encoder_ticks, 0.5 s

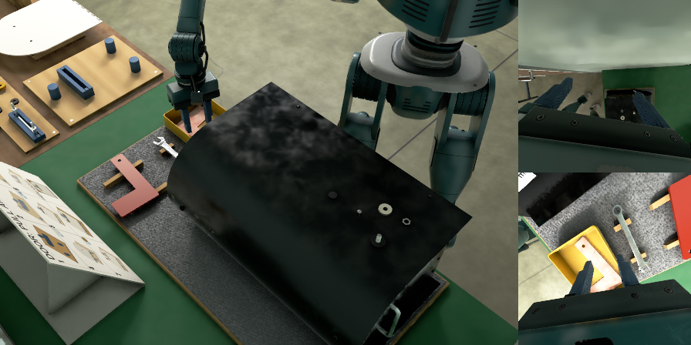R joints 89 113 -123 113 -100 53 -38, 220 -505 108, 10 8 -99, 64 -77 0, 42. L joints 135 2 -128 38 123 -108 63, 559 162 600, 13 31 -94, 66 -74 -16, 110. Torso joints 450. Base. Camera 1154 -137 1106, -63 -15 -77, -23 97 0
3062,3329,643,3334,915,2649,1612,42,3579,2069,589,2484,3445,818,2766,110,450,0,0,2048

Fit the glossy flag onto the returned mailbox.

3085,3203,643,3221,892,2671,2394,42,3579,2068,589,2481,3445,818,2764,110,449,0,0,2048
